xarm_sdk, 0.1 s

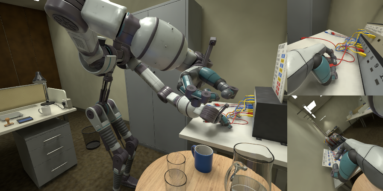R 736 -596 1158, 66 -67 -34, -71 -70 0, 7, tips 24 39 133, 26 78 135, 9 54 93. L 851 84 787, 70 24 -68, 33 -94 1, 0, tips 22 -47 131, 33 -70 134, 9 -56 79. Base. Camera 702 -927 1251, -40 88 -24, 91 40 -7
right.set_servo_cartesian([736.1, -596.1, 1157.6, -179.6, -69.9, -45.6])
right.set_gripper_position(49)
right.move_thumb(24.0, 38.7, 133.2)
right.move_index(26.2, 77.9, 135.4)
right.move_middle(8.8, 54.0, 93.0)
left.set_servo_cartesian([851.1, 83.8, 787.3, 178.9, -47.3, 20.3])
left.set_gripper_position(0)
left.move_thumb(21.8, -47.2, 130.7)
left.move_index(33.0, -70.3, 134.2)
left.move_middle(8.9, -55.9, 78.9)
base.move(0.0, 0.0, 0.0)

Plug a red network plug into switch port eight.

right.set_servo_cartesian([736.2, -596.2, 1157.2, -179.6, -69.8, -45.5])
right.set_gripper_position(50)
right.move_thumb(24.1, 38.8, 133.2)
right.move_index(26.1, 77.7, 135.4)
right.move_middle(8.8, 54.1, 92.4)
left.set_servo_cartesian([847.7, 81.9, 784.9, 178.8, -47.2, 20.0])
left.move_thumb(26.8, -63.2, 123.7)
left.move_index(31.0, -53.2, 125.2)
left.move_middle(8.9, -56.0, 79.0)
base.move(0.1, 0.0, 0.0)
